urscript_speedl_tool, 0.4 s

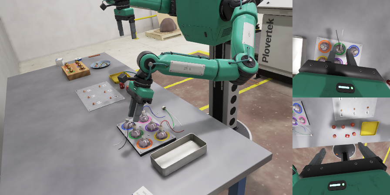R -121 229 1103, 0 100 0, -56 0 83, 110. L -104 445 704, -37 91 -20, -48 0 88, 34. Camera 537, -6 47 88, 99 13 0

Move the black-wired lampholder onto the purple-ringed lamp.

speedl(in_tool([0.000, 0.000, 0.000, 0.00, 0.00, 0.00]), a=5) # right
rq_move(0) # right
speedl(in_tool([-0.030, -0.007, 0.063, 0.00, 0.00, 0.00]), a=5) # left
rq_move(177) # left
